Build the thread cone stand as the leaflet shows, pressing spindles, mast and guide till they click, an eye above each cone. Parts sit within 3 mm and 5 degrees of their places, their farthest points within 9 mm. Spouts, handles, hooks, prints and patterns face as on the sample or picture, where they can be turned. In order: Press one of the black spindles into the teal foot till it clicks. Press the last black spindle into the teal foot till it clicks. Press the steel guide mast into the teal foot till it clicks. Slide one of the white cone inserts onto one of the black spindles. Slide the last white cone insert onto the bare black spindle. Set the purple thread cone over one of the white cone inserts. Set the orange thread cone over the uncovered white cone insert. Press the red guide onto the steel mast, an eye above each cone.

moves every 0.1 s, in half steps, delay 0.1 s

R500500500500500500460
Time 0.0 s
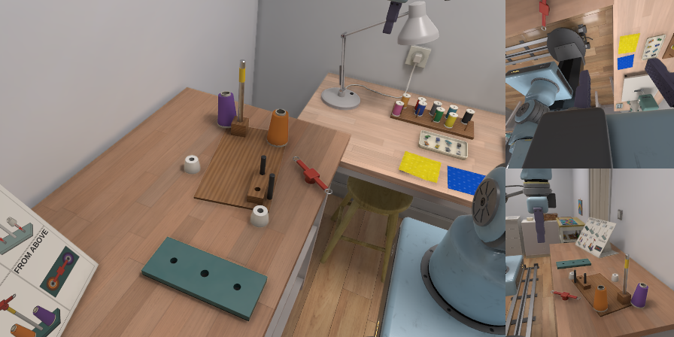C540 R572561441500600501541500591072e600484369

R491510492499500498460
R475526479498502497460
R459544464499504496462
R448556450498506494500
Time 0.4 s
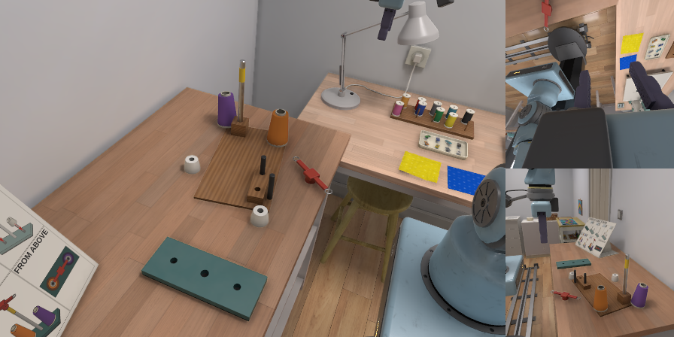C540 R568564438501600500542500591045e599484369

R439560442495506494500
R434560440495506494500
R433558438497504492500
R432554439497504492500
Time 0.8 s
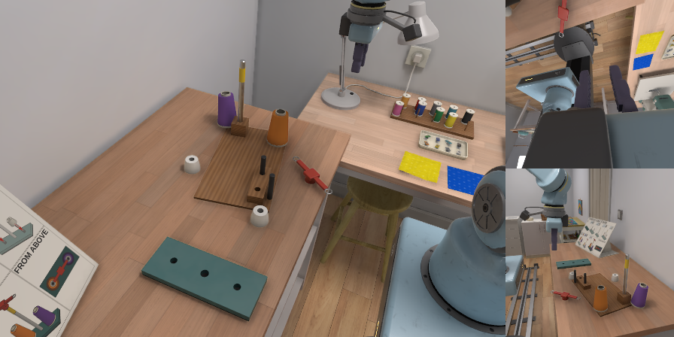C540 R555578425506600496546500589027e594485371

R433554441497506492500
R433554441495506494500
R433558441495506494500e454524539
R437562446497506492500e449530542
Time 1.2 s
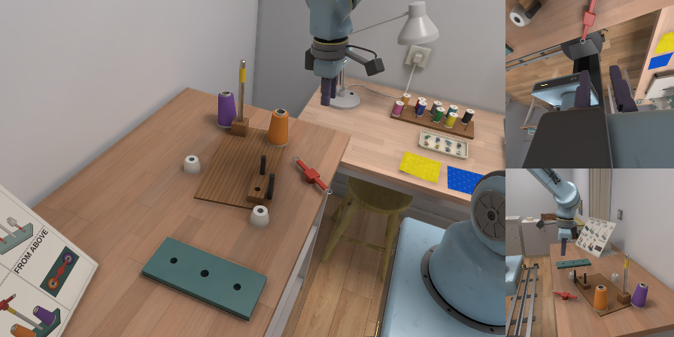C540 R539590412511599493549500587027e585488376

R438568447497506492500
R438572447497506492500
R442572452495506494500
R443572453496504495500
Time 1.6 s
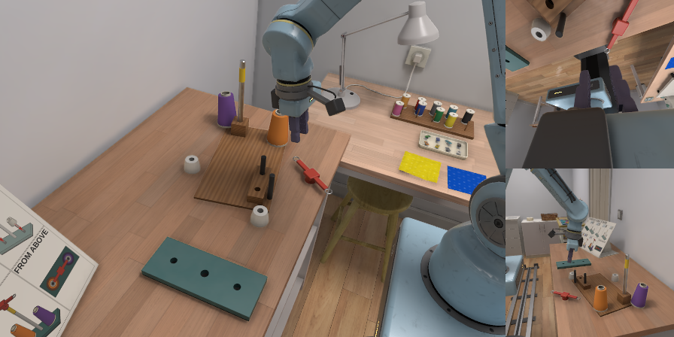C540 R526605401517598489553500585027e572496385

R451562460496504495500
R464546470
R477528480499502498500
R489514489
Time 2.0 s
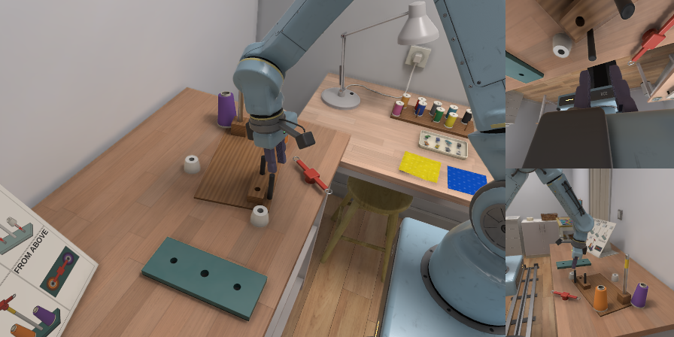C540 R516617393519597487555500583027e558505390

R495506497
hold
R500500500
hold
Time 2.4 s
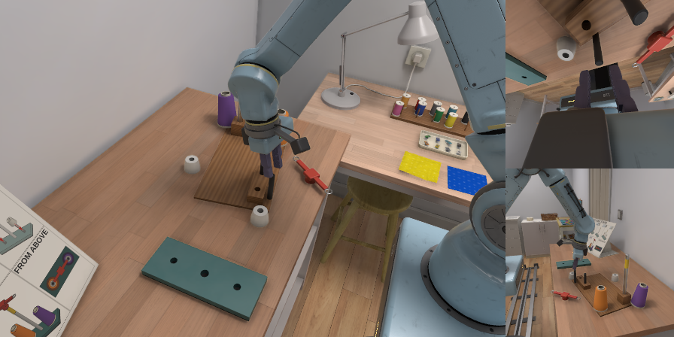C540 R515619392520597486556500583027e555506391

hold
R502512503
R505528506
R505540506
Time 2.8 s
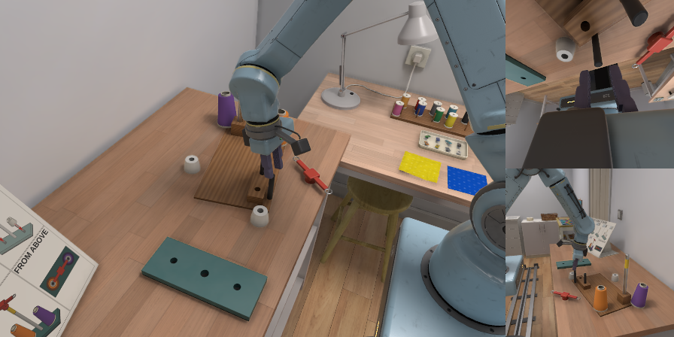C540 R515620392520597486556500583027e555507391

R504540505
R502532503
R504516505
hold
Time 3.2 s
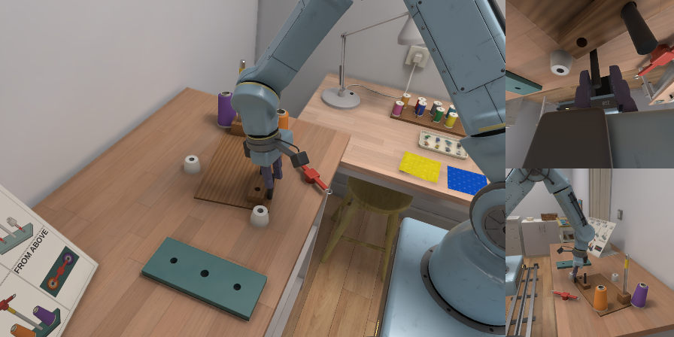C540 R516628393520597486555500583027e552511394

R501502502
R498500501500500500473
hold
hold
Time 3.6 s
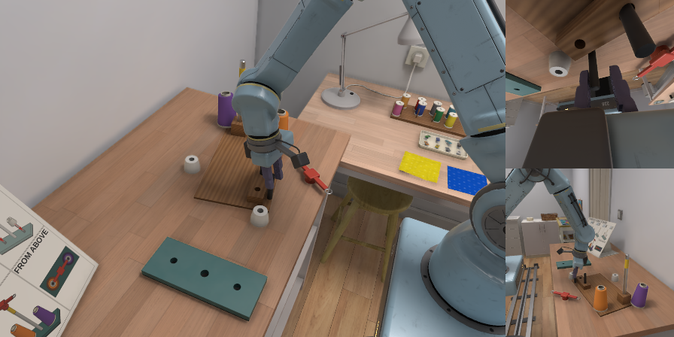C540 R516628394520597486556500583025e552512395

hold
hold
hold
hold
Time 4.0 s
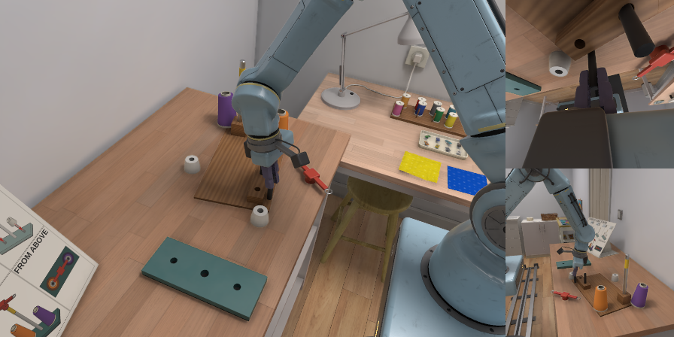C540 R516628394520597486556500583010e552512395

hold
R502478493e513486494
R504456479e522470480
R504444453e521458463
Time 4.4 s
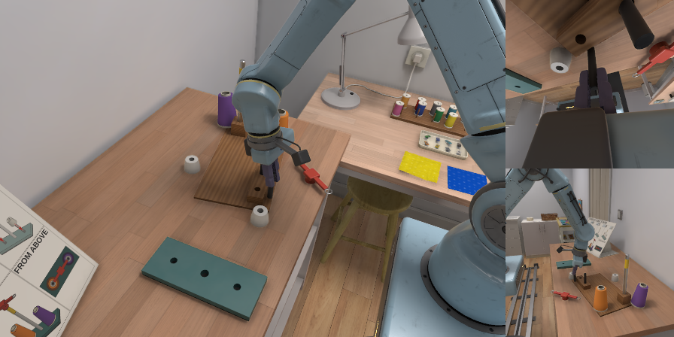C540 R517625393520597486556500583010e553511394

R499444427e514454450
R490456413e500464449
R482472407e487478452
R476490402e475490456
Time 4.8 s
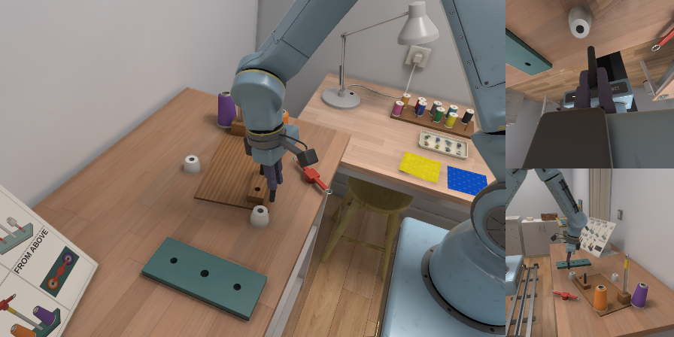C540 R515614377520597487556500583010e556502384

R473500401e465498462
R470512404e454508465
R467522406e447516465
R463528414e443524466
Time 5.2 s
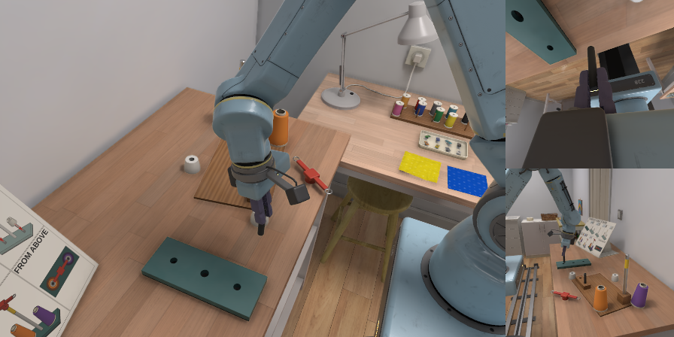C540 R509616355520597486555500583010e548501375

R462530420e441528467
R469526438e453524473
R478518459e467518480
R488510479e481510489
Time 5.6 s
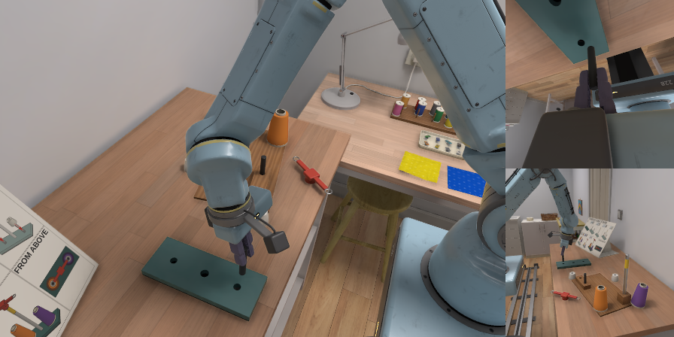C540 R502621339520597486555500583010e536506368

R494506489e491506495
R498506497e494506499
R499508498
R500506500
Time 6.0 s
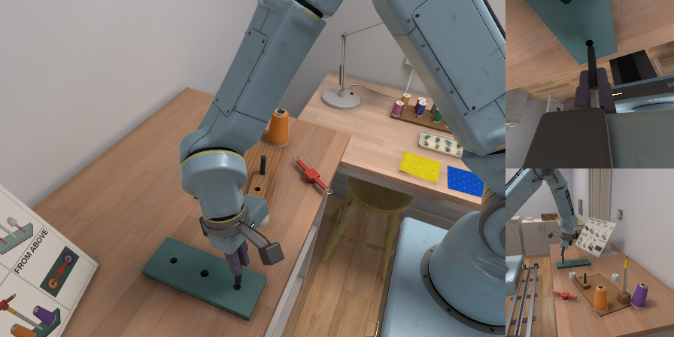C540 R500623337520597486556501583010e533508367

hold
hold
R499506498
R499510498
R499512498
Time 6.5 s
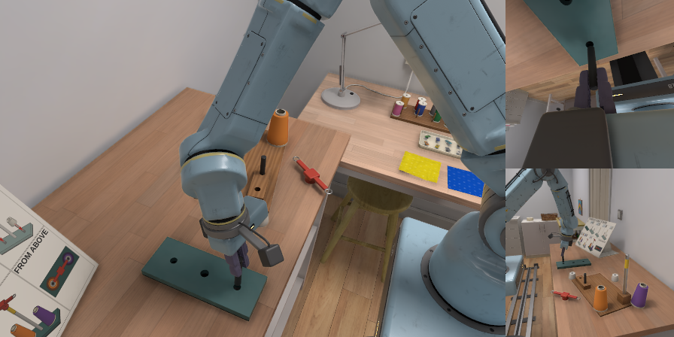C540 R500624337520597486556501583010e532509367

R500510500
R500512500
R500514500
R500514500
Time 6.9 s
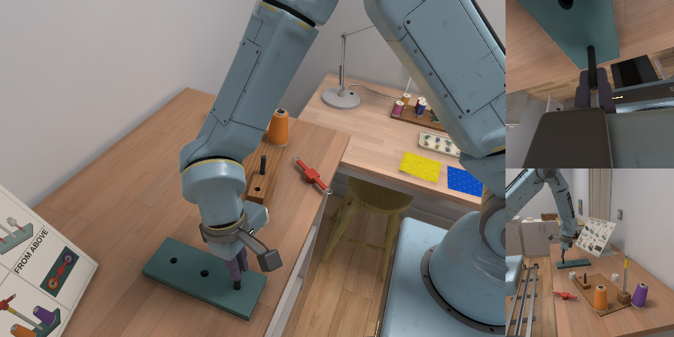C540 R500627337520597486555501583010e531510367

R500514500
hold
R500504500
hold
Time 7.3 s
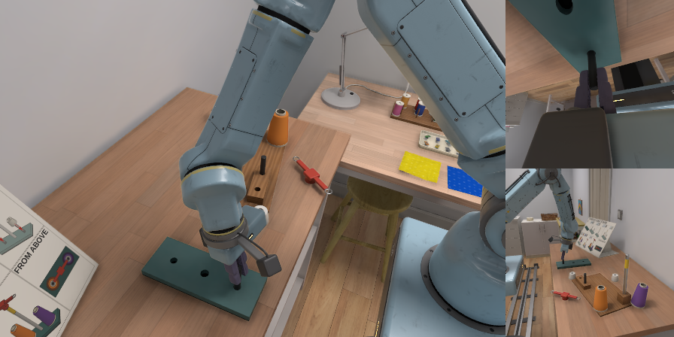C540 R500629337520597486556501583010e529512366

hold
R503512500
R504522499
R506532498
R509540498
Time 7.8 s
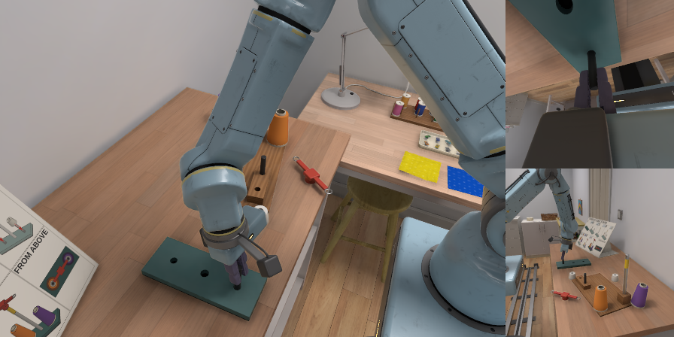C540 R500629337519597486555501583010e529512366

hold
R507530499
R507526499
hold
R507524499
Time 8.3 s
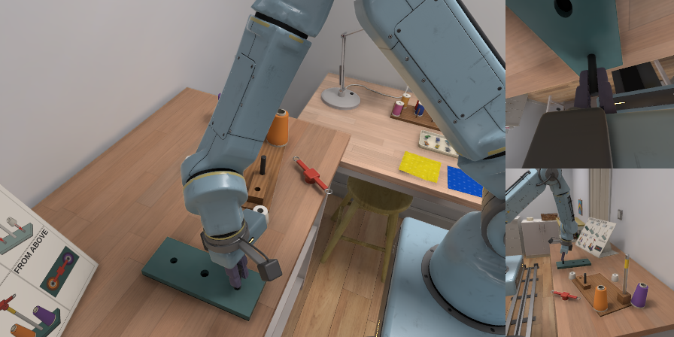C540 R501631337519597487555501583010e528513366

R503516500
R501508502
R500502500
R498498501
hold
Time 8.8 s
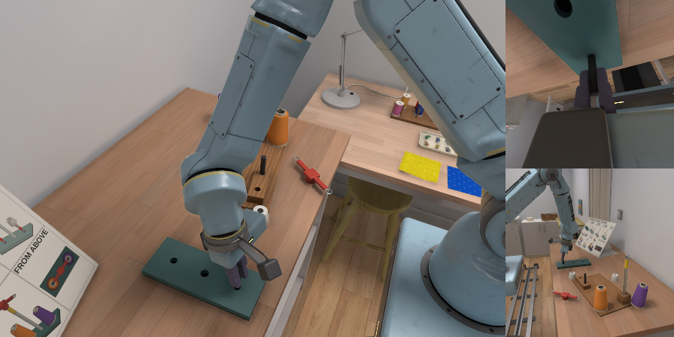C540 R500631337520597486555501583010e528513366

hold
R498498501500500500513
hold
hold
hold
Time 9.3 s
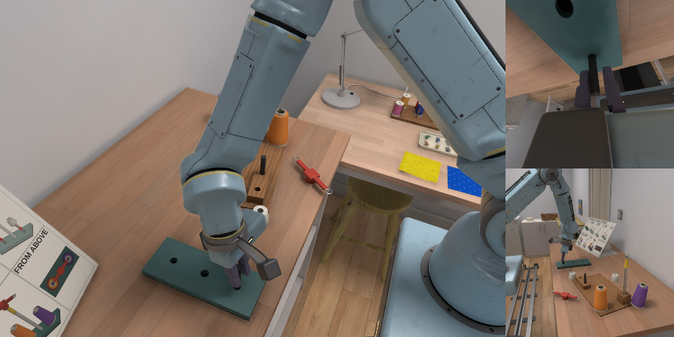C540 R500631337520597486555501583023e528513366

hold
hold
R498480497
R496458495
R496438498
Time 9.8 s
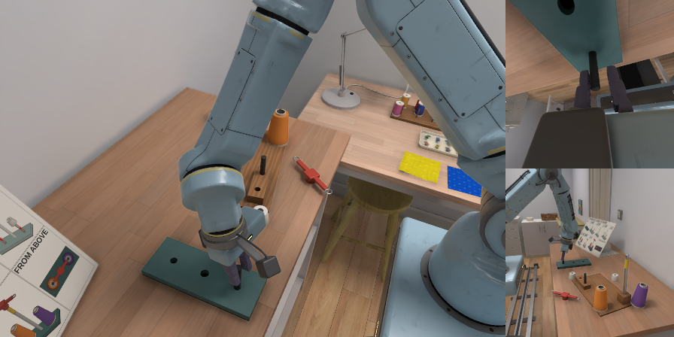C540 R500628336520597486556501583023e529512366

R499428508501500502500e550458502
R504430538504500505500e560456511
R511440568505500506504
R512456590505500506500
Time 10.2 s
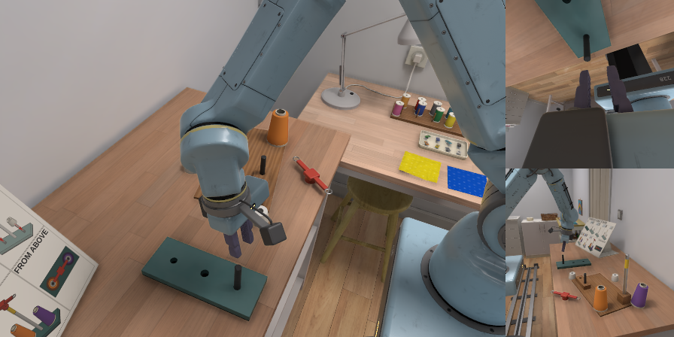C540 R500613342517598488555500583023e539503366

R514474598505500509500
R515488603505500509500
R516496604506500508500
R515504606506500508500
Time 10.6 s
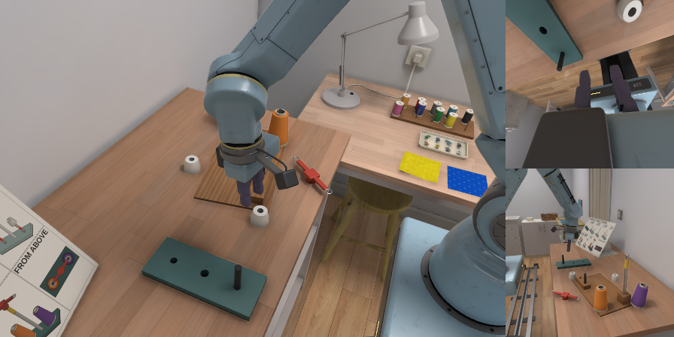C540 R504608364511599492556501583027e552497372

R515510603506500508500
R515514606506500508500e525512544
R515520603506500508500e523516548
R515528600506500508500
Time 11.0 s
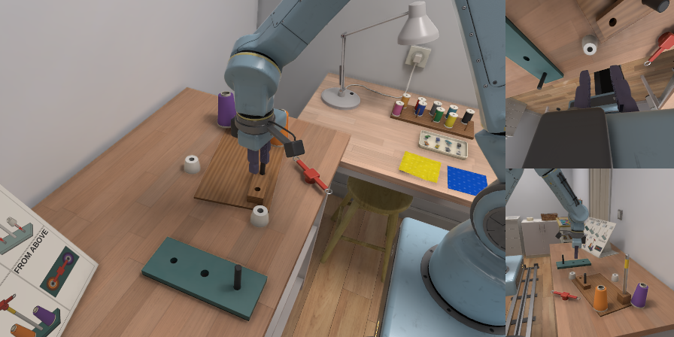C540 R507610387505600496555500583027e558498380

R515530593506500508500
R513528574505500506500
R509522554
R505514529
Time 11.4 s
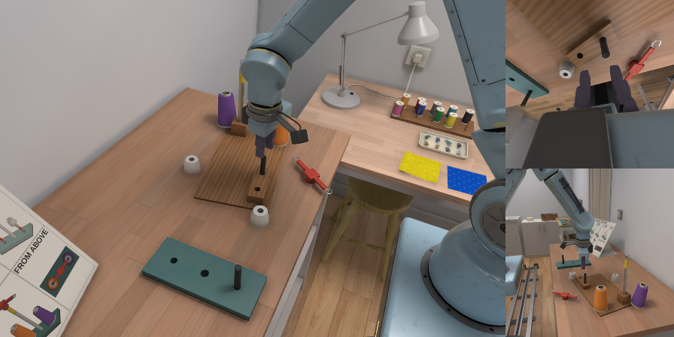C540 R510616405500600500555500583027e561503389

R502506516501500502500
hold
hold
hold
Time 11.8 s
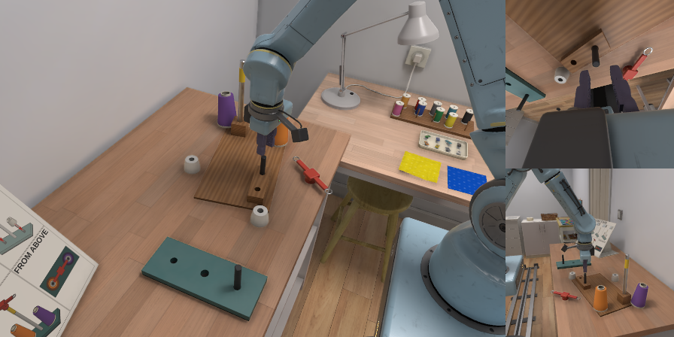C540 R511617408500600500555500583027e561504392

R500520500
R500540500
R500548500
R501542502
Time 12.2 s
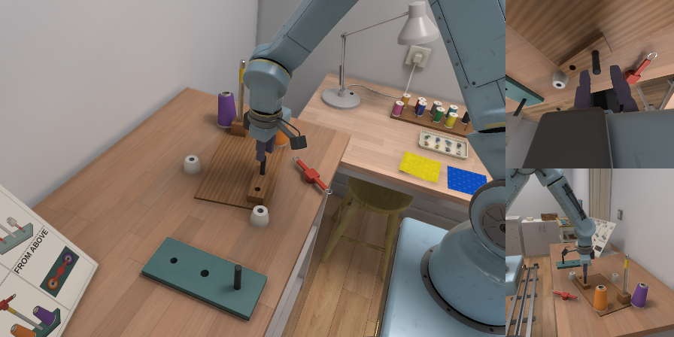C540 R511623408500600500555500583027e559507393

R504528505
R504514505
R502504503
hold
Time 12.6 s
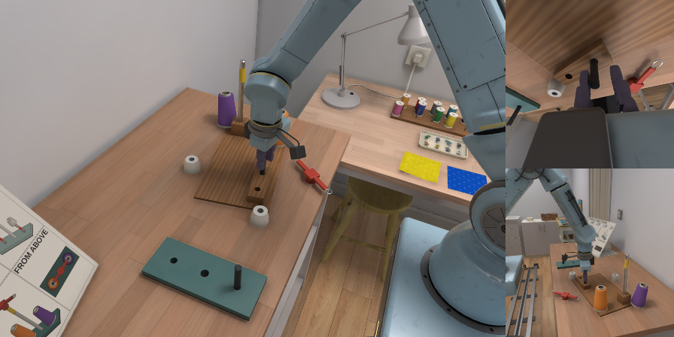C540 R511628409500600500555500583027e556510396

hold
R500500500500500500473
hold
hold
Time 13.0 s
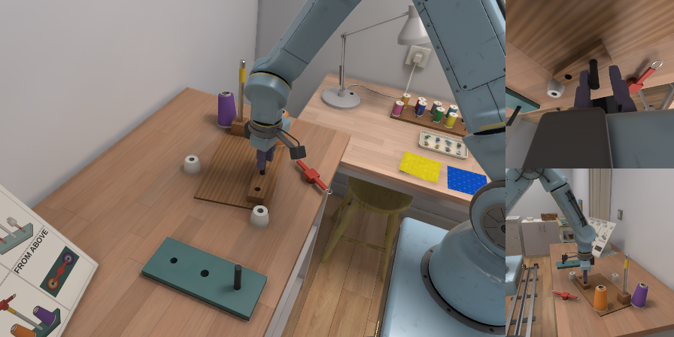C540 R511628409500600500555500583022e556510396

hold
hold
hold
hold
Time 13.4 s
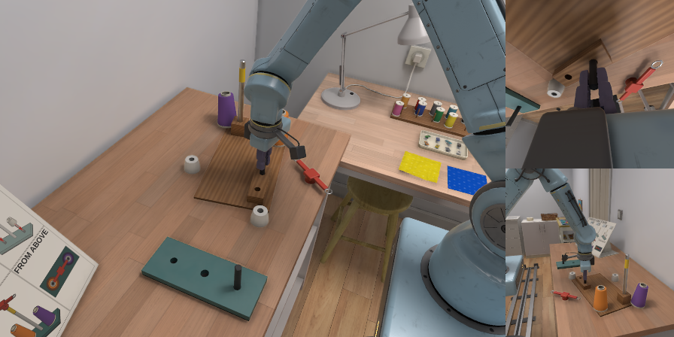C540 R511628409500600500555500583010e556510396

hold
R500478500
R499456498
R495446491
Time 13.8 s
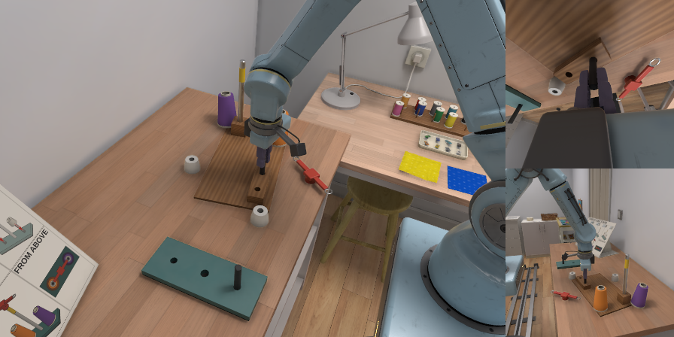C540 R511625409500600501555500583010e556509395

R487448480
R471458457e500480472
R454470435e482486468
R444486422
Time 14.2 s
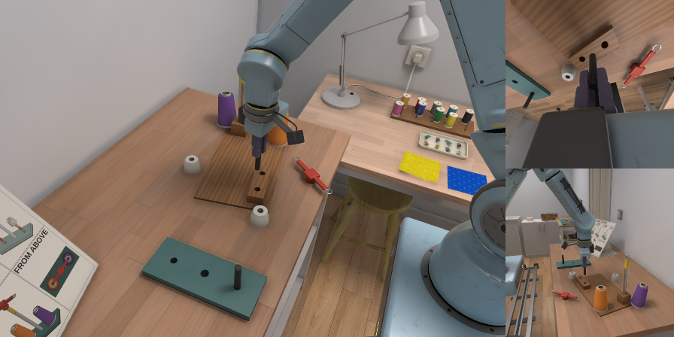C540 R507615402500600500555500583010e559503389

R442500421
R442512421
R443514418
R443514418
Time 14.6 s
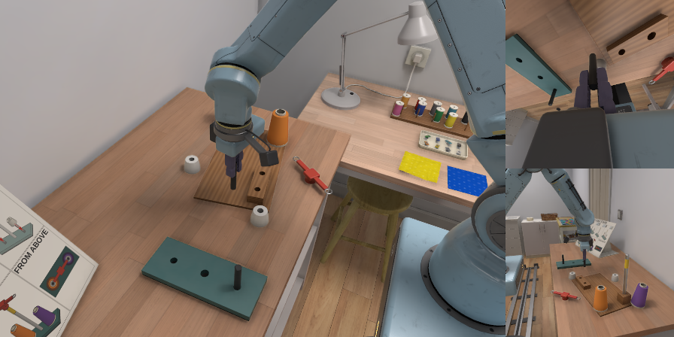C540 R494615385500600500555500583010e550503382

R444514419
R446516418e448522467
R446516418
R447518420
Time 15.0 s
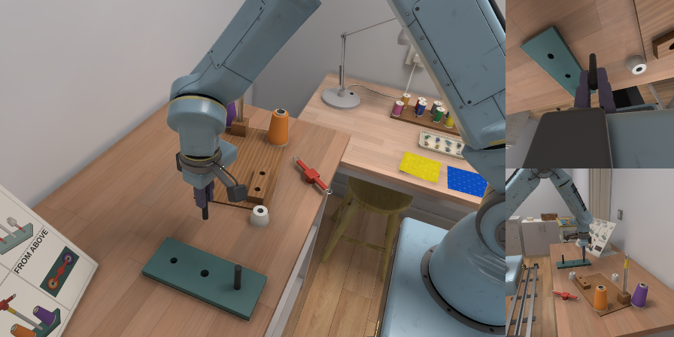C540 R482619366500600500555500583010e538507373

R450518424
R461516441
R473512460
R485506478
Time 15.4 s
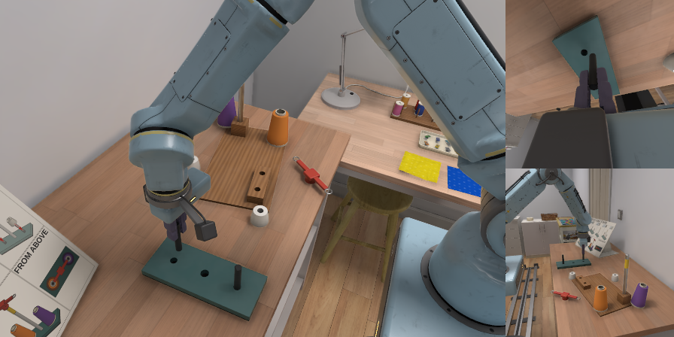C540 R472622352500600500555500583010e528512365

R493502491
R498506497
R499508498
R500506500
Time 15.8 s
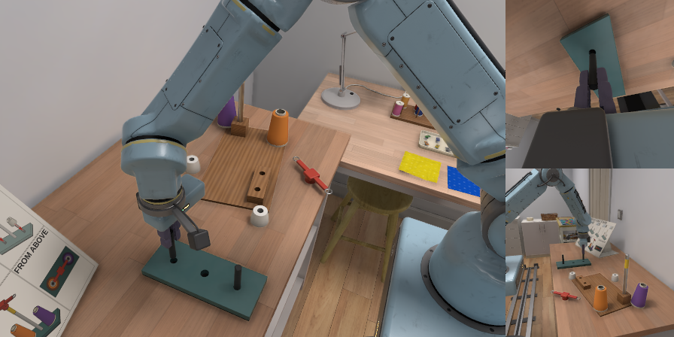C540 R470623350500600500555500583010e526514363

hold
hold
R500504500
R500508500
R500510500
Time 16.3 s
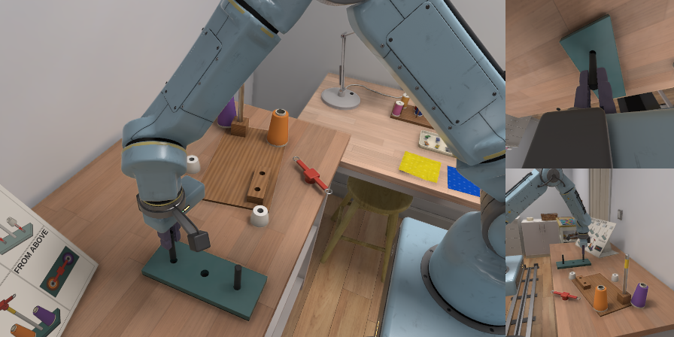C540 R470624350499600500555500583010e525515363

R500512500
R500514500
R500514500
R500514500
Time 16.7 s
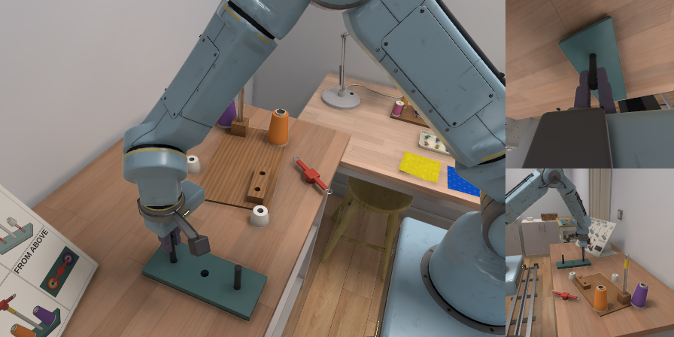C540 R470627350500600500555500583010e524516363

R500514500
hold
hold
R503514500
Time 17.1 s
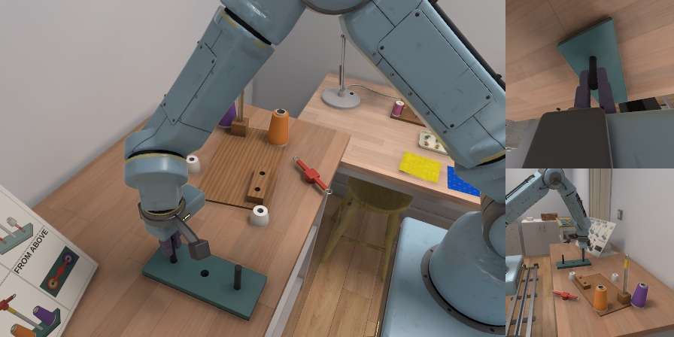C540 R470629350500600500555500583010e523517363

R503522500
R504532499
R504538499
R506536501
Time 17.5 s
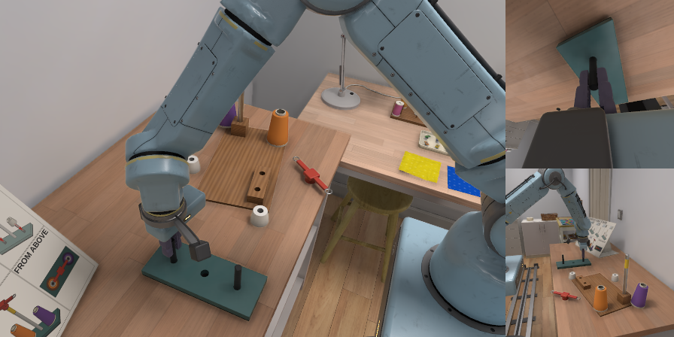C540 R470630350499600500556500583011e522517362

hold
hold
R503516500
R500508500
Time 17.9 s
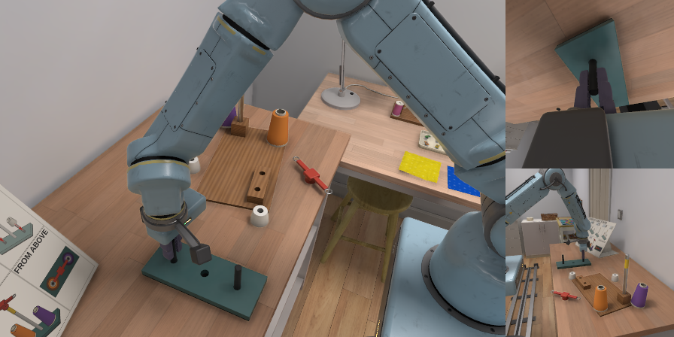C540 R470631350499600500555500583010e522518362

R500502500
R500498500
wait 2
R498496501499500498513
hold
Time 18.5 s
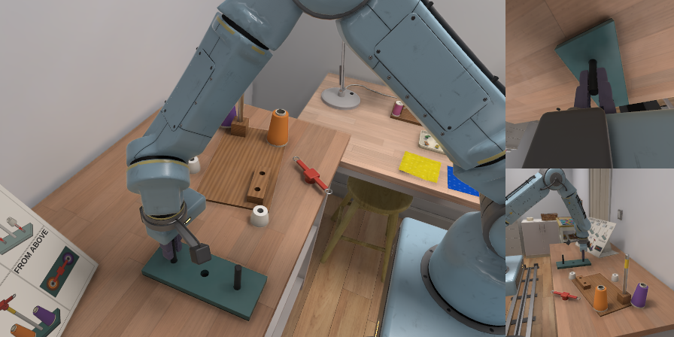C540 R470631350499600500555500583010e522518362

hold
hold
hold
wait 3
R498482497e508492504
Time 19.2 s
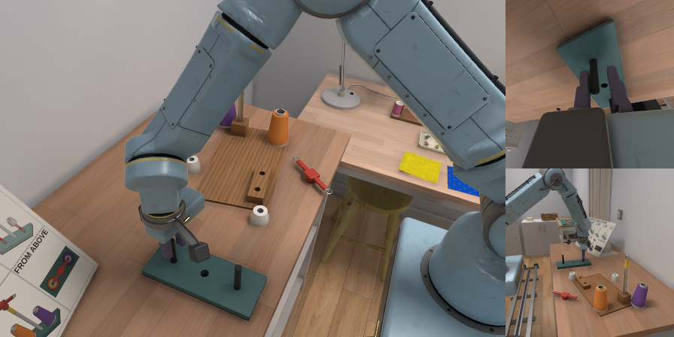C540 R470630350500600500555501583023e522518363

R495458494e518480504
R498438497
R501432507
R506428531499502498500
